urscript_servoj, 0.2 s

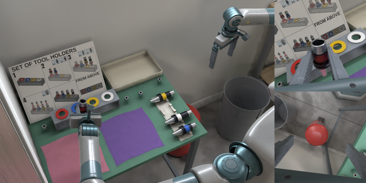R joints 104 54 -88 116 -77 98 -117, 526 -283 209, 0 0 -100, 0 100 0, 128. L joints 83 71 -91 102 -110 20 7, 753 397 156, 81 -37 -46, -49 -85 -17, 34. Torso joints 673. Base. Camera -102 800 1366, 49 -42 -77, -64 -77 1
servoj([1.8065, 0.9363, -1.5357, 2.0160, -1.3474, 1.7106, -2.0433]) # right
rq_move(0) # right
servoj([1.4426, 1.2427, -1.5957, 1.7751, -1.9222, 0.3543, 0.1170]) # left
rq_move(188) # left
set_torso([0.673])
set_base([0.000, 0.000, 0.0000])

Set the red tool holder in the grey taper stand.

servoj([1.3217, 1.2579, -1.4959, 1.6685, -2.0265, 0.1877, 0.2999]) # left
rq_move(208) # left
set_base([0.000, 0.000, 0.0001])
